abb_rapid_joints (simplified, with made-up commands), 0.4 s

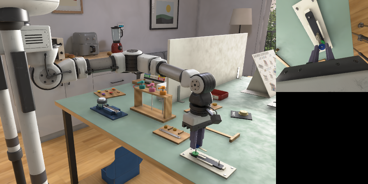R joints 12 94 95 87 85 85 1, 566 -464 905, -1 1 -100, -99 16 1, 22. Torso joints 657. Base. Camera -53 -832 1317, 65 70 -30, 73 -68 -1
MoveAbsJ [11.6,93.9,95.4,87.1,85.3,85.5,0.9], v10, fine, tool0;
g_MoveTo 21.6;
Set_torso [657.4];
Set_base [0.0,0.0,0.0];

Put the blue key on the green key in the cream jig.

MoveAbsJ [11.3,93.6,95.6,87.3,85.6,85.1,1.4], v10, fine, tool0;
g_MoveTo 0.0;
